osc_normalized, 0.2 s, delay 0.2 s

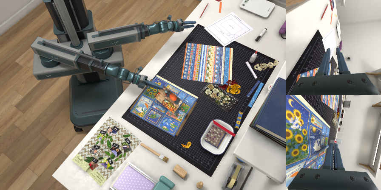R 428 499 865, 39 88 -29, 11 27 96, 2. L -29 811 864, -22 93 -29, -8 28 96, 20. Camera 1182 332 2179, -48 3 -87, 16 99 -5

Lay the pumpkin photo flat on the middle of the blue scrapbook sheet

[0.002, 0.005, -0.134, -0.147, 0.070, 0.008, 0.96, 0.000, 0.000, 0.000, 0.000, 0.000, 0.000, 0.50]
